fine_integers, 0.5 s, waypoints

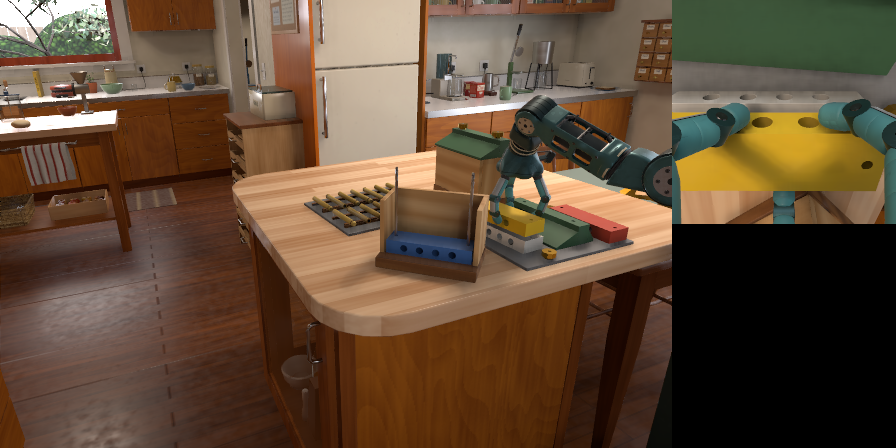R 178 -374 982, 0 0 -100, 43 90 0, 66, tips 0 -37 151, 32 19 151, -42 24 153. Base. Camera 938 431 1377, -34 -87 -37, -92 38 -3
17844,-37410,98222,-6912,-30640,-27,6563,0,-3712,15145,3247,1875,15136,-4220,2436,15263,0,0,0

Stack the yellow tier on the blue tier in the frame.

18969,-37425,102788,-6710,-30751,-33,5063,0,-2889,14913,2266,1301,14887,-2351,1396,14853,31,0,1
